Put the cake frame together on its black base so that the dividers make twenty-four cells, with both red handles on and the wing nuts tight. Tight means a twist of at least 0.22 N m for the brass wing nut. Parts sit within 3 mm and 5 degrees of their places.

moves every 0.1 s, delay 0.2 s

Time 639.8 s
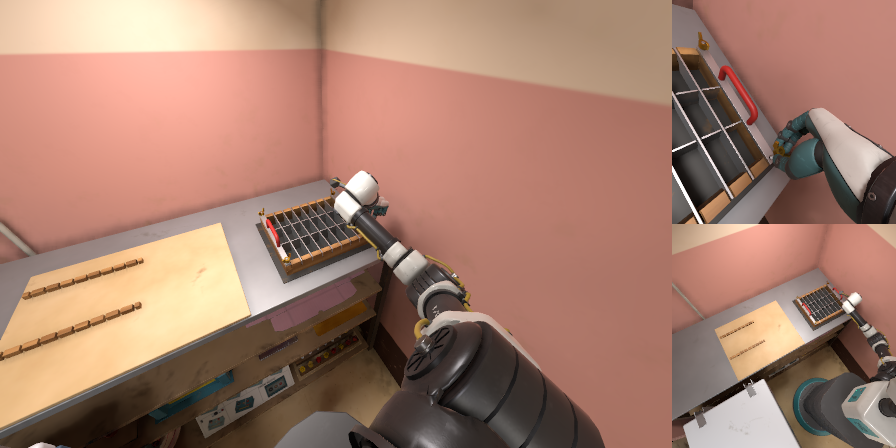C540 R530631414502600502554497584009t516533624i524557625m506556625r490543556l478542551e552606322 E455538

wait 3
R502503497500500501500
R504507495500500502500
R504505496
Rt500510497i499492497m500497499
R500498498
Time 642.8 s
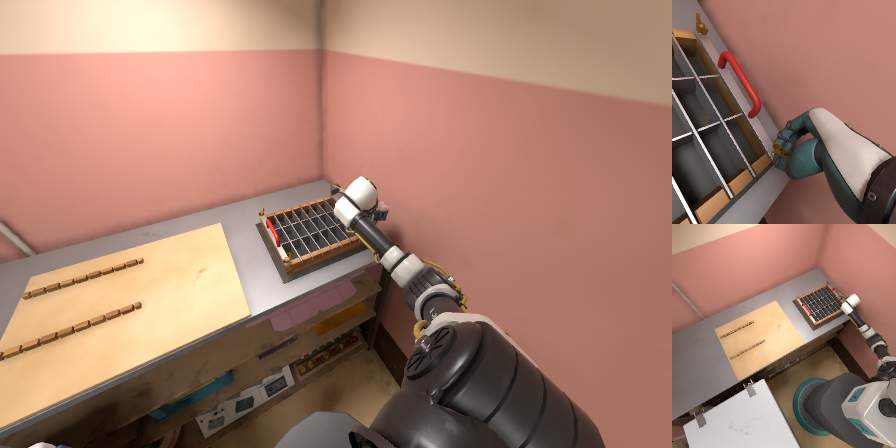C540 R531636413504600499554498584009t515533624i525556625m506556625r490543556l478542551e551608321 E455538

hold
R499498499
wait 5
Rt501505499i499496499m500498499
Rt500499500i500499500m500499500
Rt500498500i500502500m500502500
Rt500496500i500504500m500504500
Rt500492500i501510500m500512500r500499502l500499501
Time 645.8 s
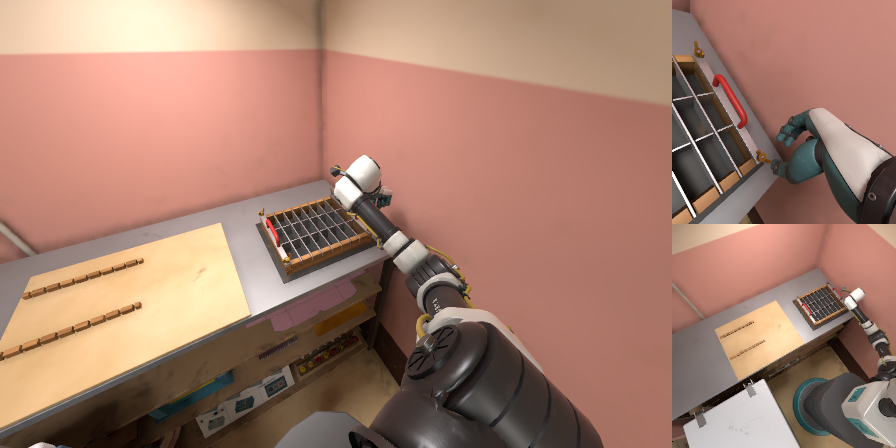C540 R531621413504600499554498584029t516525624i524569625m506568625r490540566l479539560e552602325 E455538

Rt518558458i501544477m498563476r494598527l482564536
Rt493547464i500522484m498539476r494589501l479576511
Rt487525480i500509492r496549482l488555488
Rt491507496i500503498m499509491r499510493l498518491
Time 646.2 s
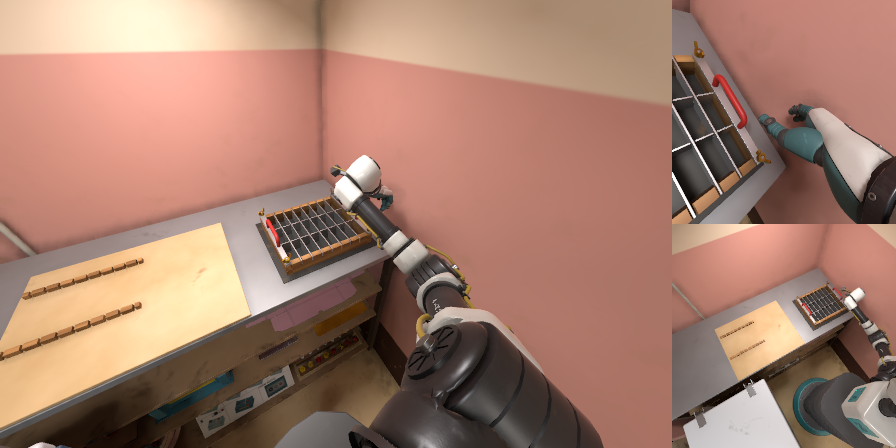C540 R531621413504600499554498584043t572577594i526632608m505637617r487590621l472564602e552602325 E455538

Rt497496506i501494506m498483509r499496502l500503497
Rt493488514i502486512m499427510r502451513l503478512
Rt485483516i502477517m500399474r504411487l512437505
Rt478483513i502480512m501425440r506418450l517425472
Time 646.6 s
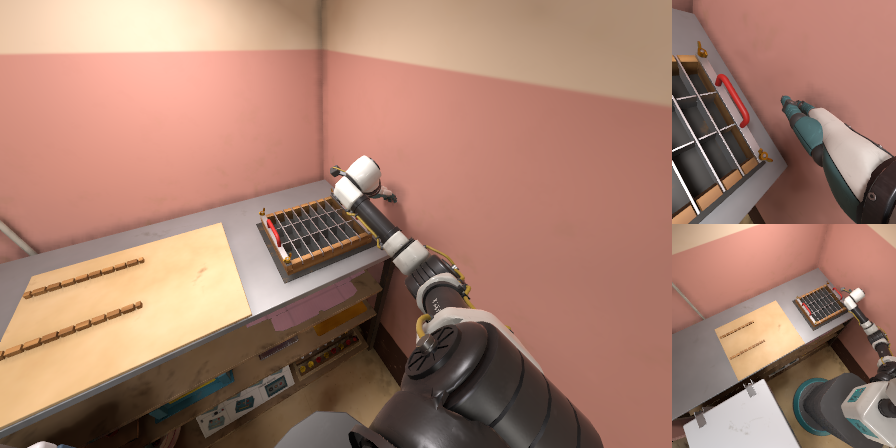C540 R531621413504600499553499585025t558600578i527638603m505641613r485632609l460616592e553602326 E455538

Rt482491505i501487507r502458444l513451451
Rt491494503i500492503l507486460
Rt497497500m500501494
Rt499498499r500501494l501501496
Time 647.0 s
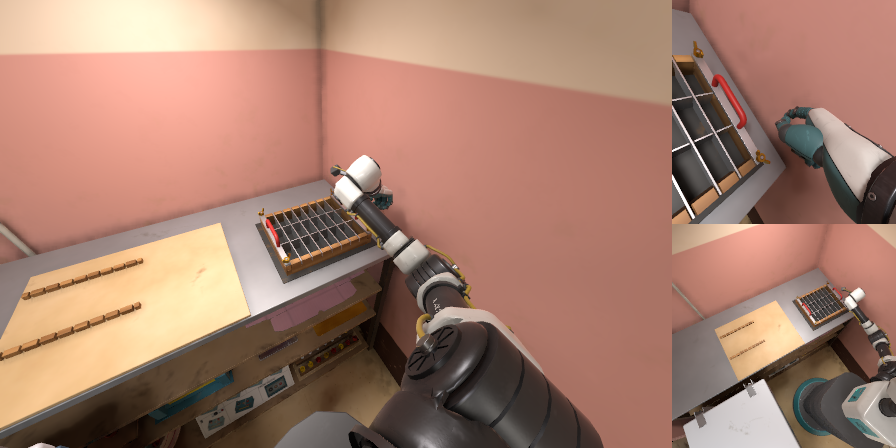C540 R531621413504600499554498584000t536582595i529614620m505539570r490536571l476537571e552602325 E455538

R501499491498500502500t500498499
R501499475495499506500r500501497
R502501466493498508500t500499500
R502506467493497508500
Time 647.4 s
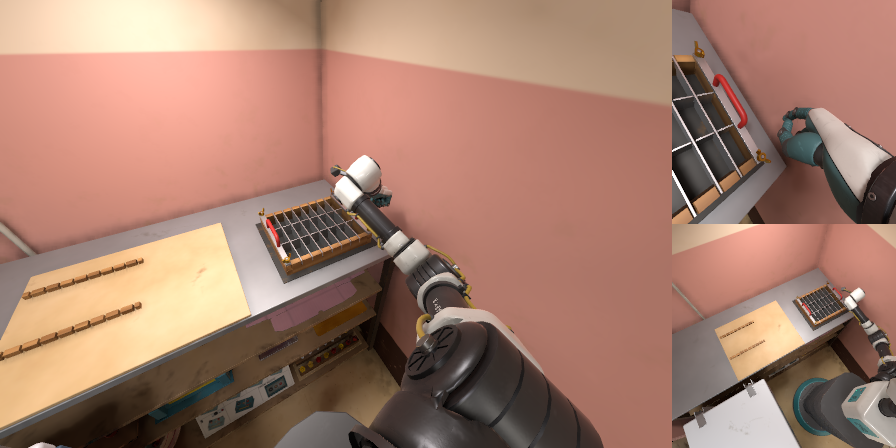C540 R531621412503600498553500584000t533579594i529610621m505540564r490537559l478538555e554602325 E455538

R500514475494498506500
R498520486
R498519495498500502500
R498511500
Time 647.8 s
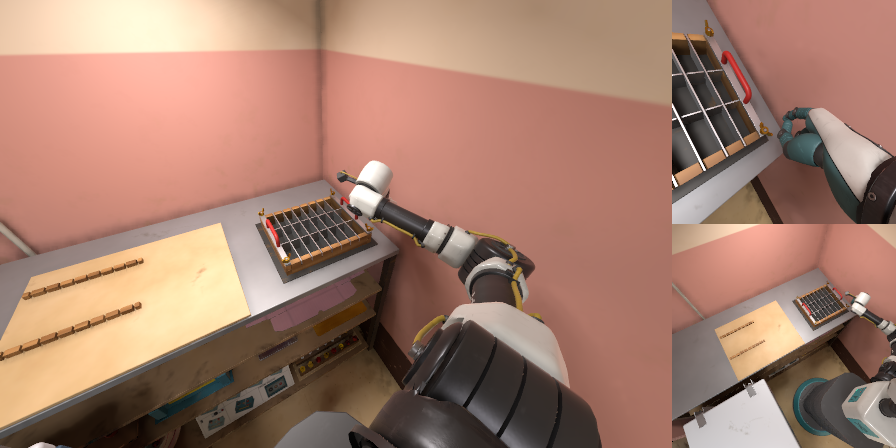C540 R531625400494599490550512586000t533578594i529610621m505540564r490537559l478538555e575585322 E455538

R499502500
hold
hold
hold
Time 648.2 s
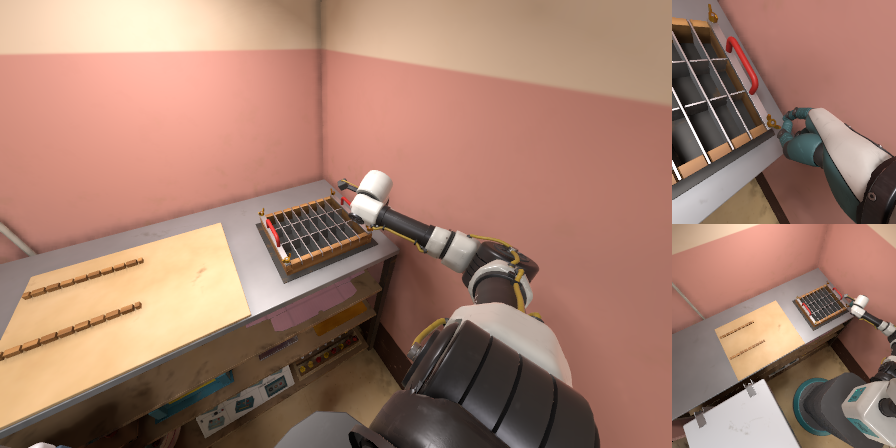C540 R531630398492599488550514585000t533578594i529610621m505540564r490537559l478538555e576587321 E455538

hold
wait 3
R500498500
hold
hold
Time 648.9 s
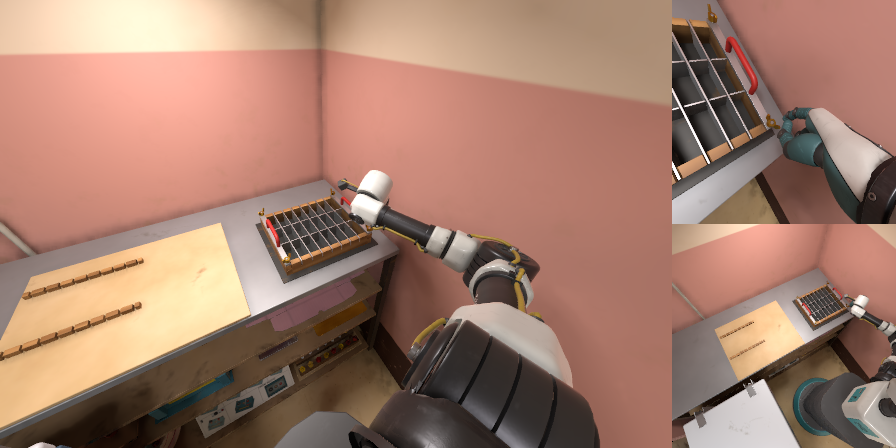C540 R531630398492599488550514585000t533578594i529610621m505540564r490537559l478538555e576587321 E455538

R499499499
hold
hold
R498503499500500499500
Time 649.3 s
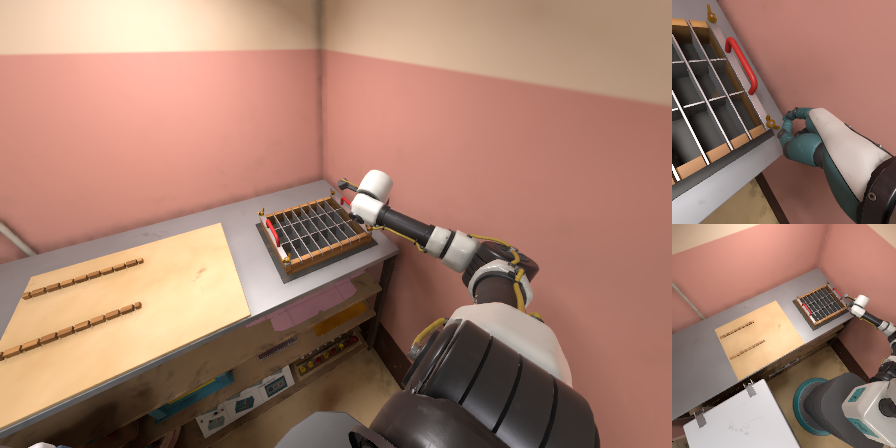C540 R531630399492599488550514585000t533578594i529610621m505540564r490537559l478538555e575588321 E455538

R497508499
R497512499500499499500
R499511498
R498507494
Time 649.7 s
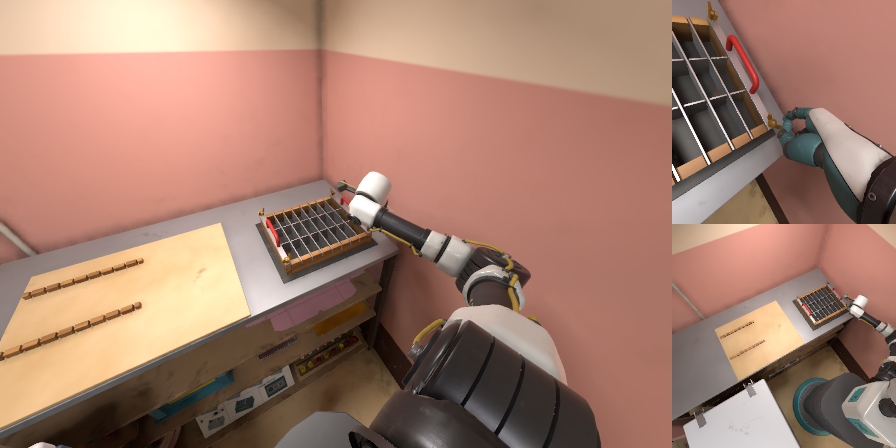C540 R530632399493599488550514585000t533578594i529610621m505540564r490537559l478538555e573592320 E455538

R497502491
R495499489
R494498489
R492498491
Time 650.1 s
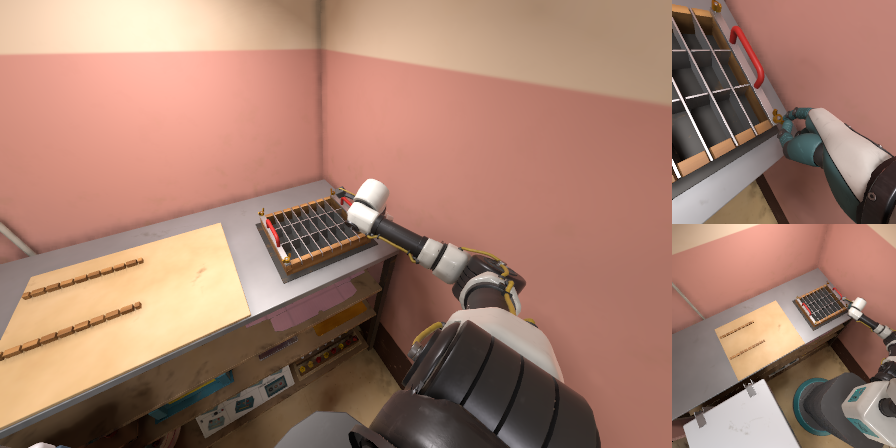C540 R530636397494599488549513586000t533578594i529610621m505540564r490537559l478538555e573595319 E455538

R490498493
R488498496i500496502
R488498499i501495502
R488499502i502494502
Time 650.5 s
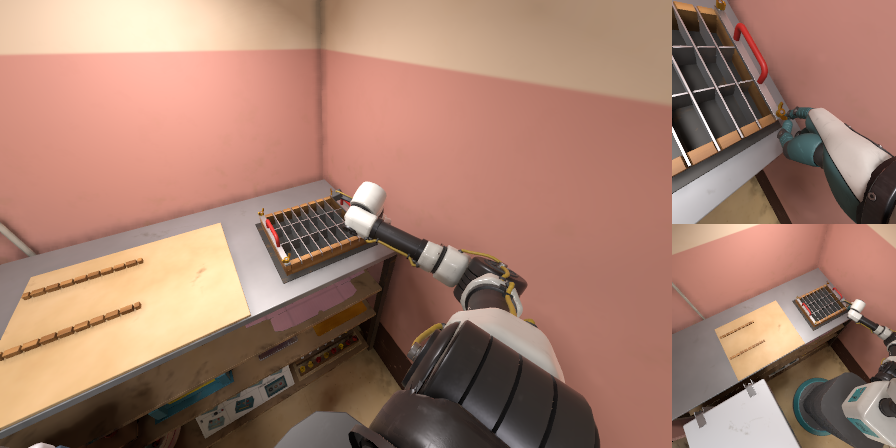C540 R527636394494599488550513586000t533578594i528613620m505540564r490537559l478538555e572596318 E455538

R488499505i503494502
R489499507
R491500509i504498501
R495499510i504501500
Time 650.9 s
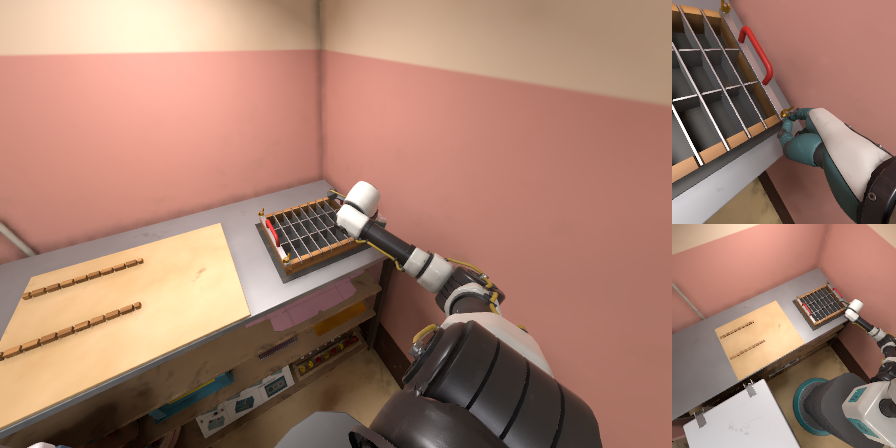C540 R523635395494599488551513585000t533578594i526609621m505540564r490537559l478538555e564603318 E455538

R499499510i504503499
R503498510i503504499
R506498509
R508498507
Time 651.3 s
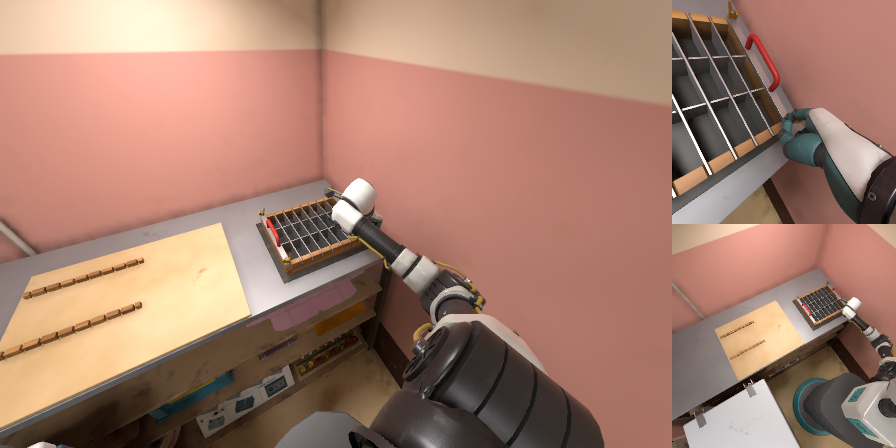C540 R522636399494599488550514586000t533578594i528605623m505540564r490537559l478538555e559607319 E455538

R510498504
R510498501i500505498
R510498498
R510498495i499506498
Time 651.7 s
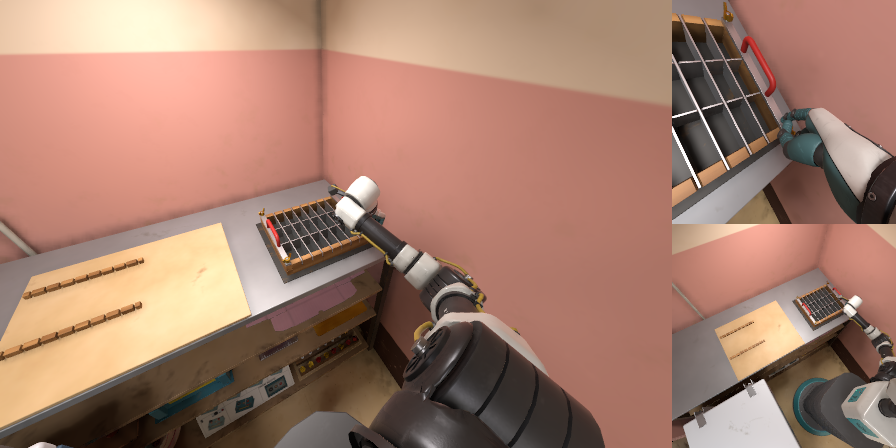C540 R525636402494599488549514586000t533578594i531605623m505540564r490537559l478538555e560605320 E455538

R510498492i499506497
R508498490i498506497
R505498488
R501498488i496502499
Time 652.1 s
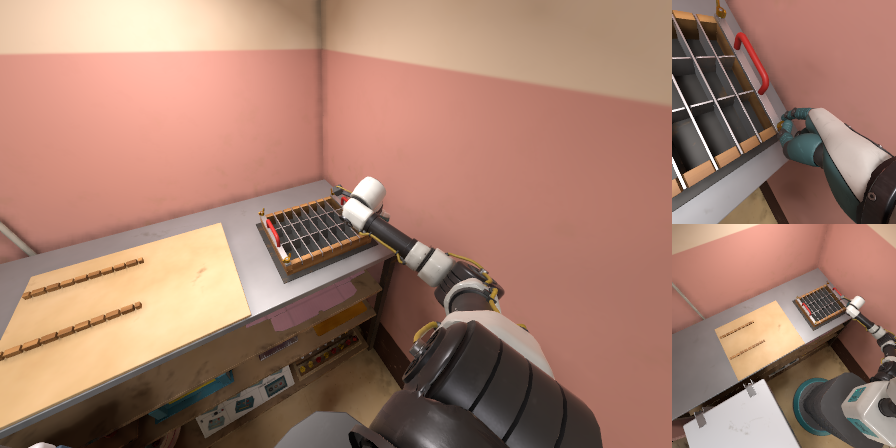C540 R529636401494599488549513586000t533578594i532610621m505540564r490537559l478538555e567600319 E455538

R498498488i496501499
R495498489i496500500
R493498490i497498501
R491498492i498496503
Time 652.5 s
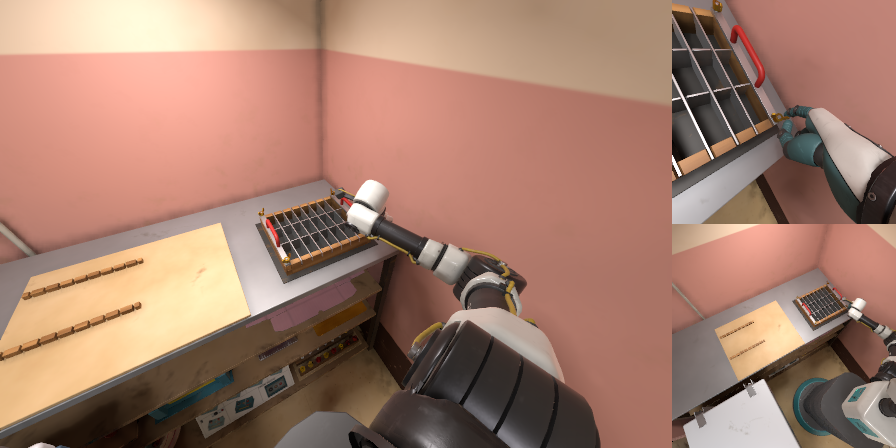C540 R529636396494599488549513586000t533578594i530618617m505540564r490537559l478538555e573594318 E455538

R489498495i499494504
R488499498i500492504
R488500500i500493503
R488500503i501492504
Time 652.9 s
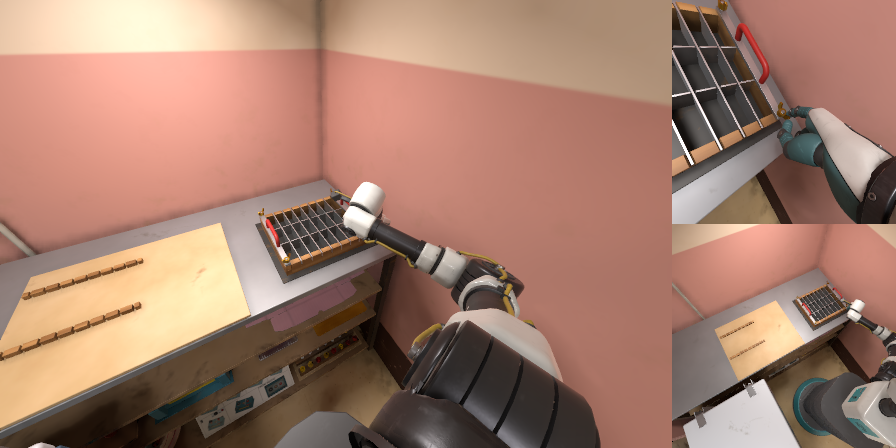C540 R526636394494599488550513586000t533578594i526620617m505540564r490537559l478538555e571597318 E455538

R488500506i503488505
R489500508i506487505
R490500510i509486505
R492500511i512487505
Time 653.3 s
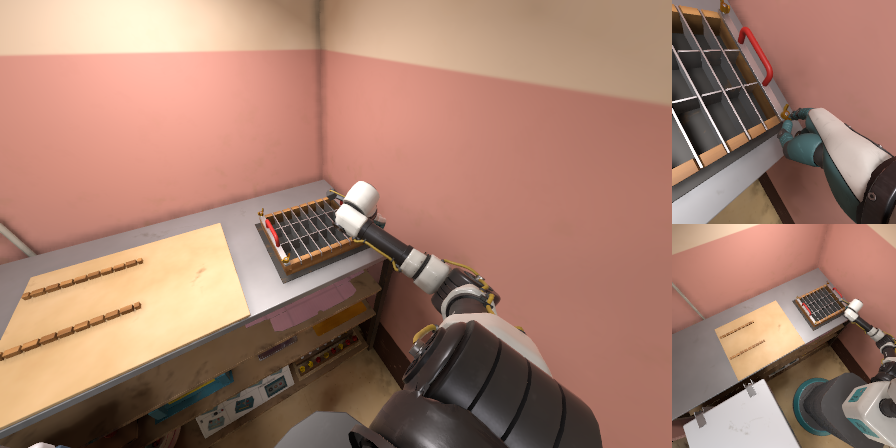C540 R524636396494599489551513585000t533578594i519617618m505540564r490537559l478538555e563605318 E455538

R494501511i514488505
R496502511i516490504
R498502510i517493503
R500503508i518494502
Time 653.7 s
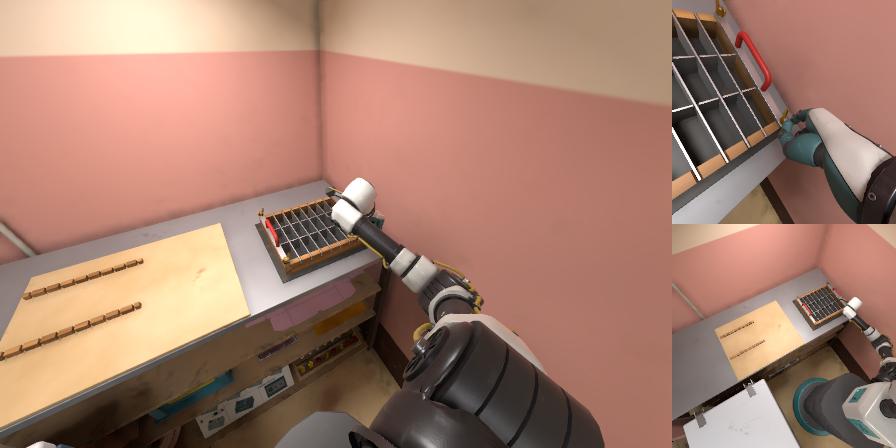C539 R524635400495599489553512584000t533578594i516607622m505540564r490537559l478538555e557607320 E455538

R502503505i515494501
R505503499i511494501
R506503496i508495501
R504499495i503497500
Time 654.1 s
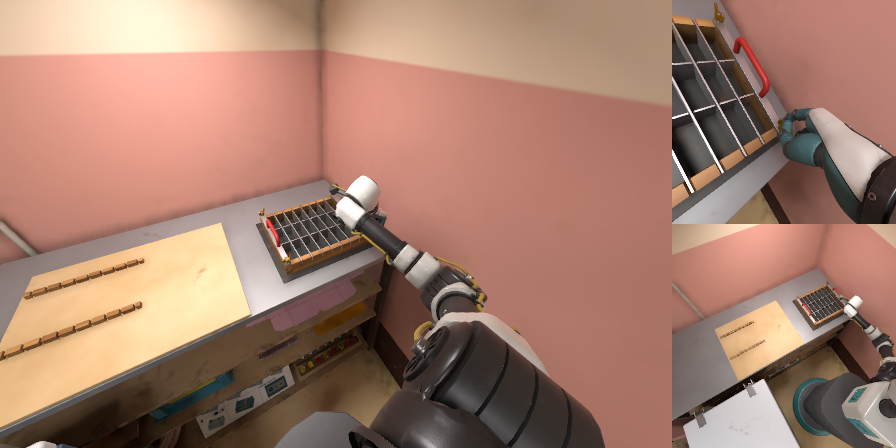C540 R526635402495599490552512585000t533578594i531605623m505540564r490537559l478538555e560604320 E455538

Ri499498501
Ri497499501
Ri496500500
Ri495499501
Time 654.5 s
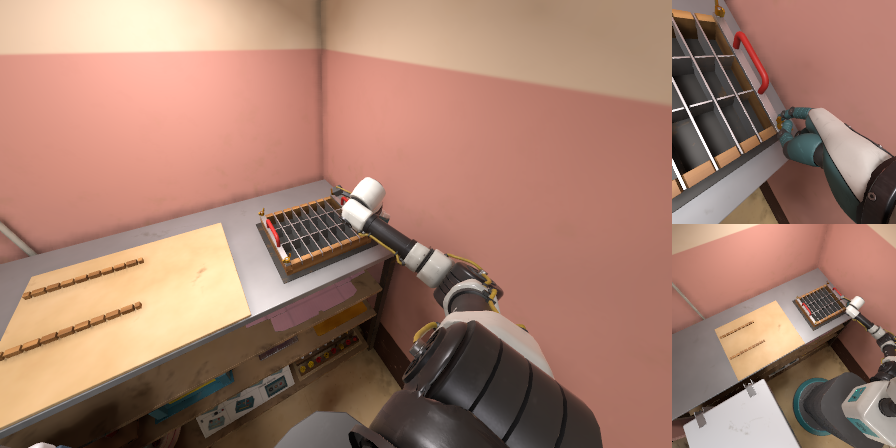C540 R528636401494599488550513586000t533578594i539605622m505540564r490537559l478538555e565601319 E455538

R502499497i495500500
R505498494i495501500
R506498491500501500500i494500500
R505498489i494498501
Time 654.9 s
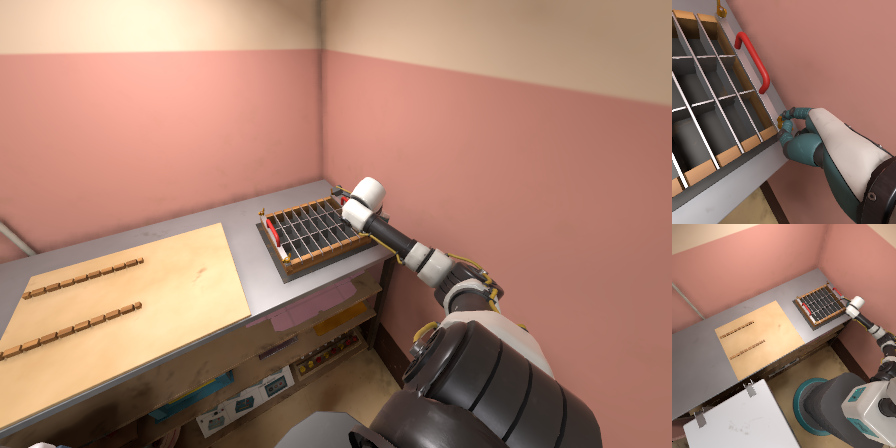C540 R528636400494599488549514586000t533578594i537607622m505540564r490537559l478538555e566601319 E455538

R501498488i494496502
R497498488
R494498490i498497501
R492498491
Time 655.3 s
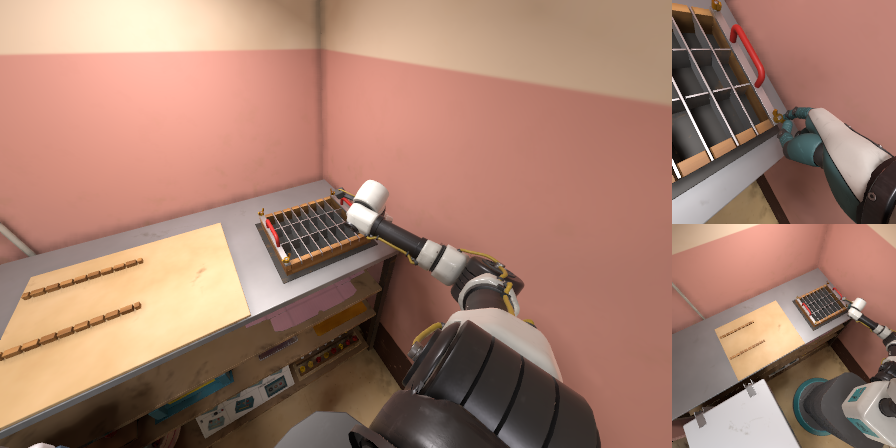C540 R529636397493599488550513586000t533578594i530610621m505540564r490537559l478538555e572595319 E455538

R490498494i499495502
R488499497
R488499500
R488499503i502496501
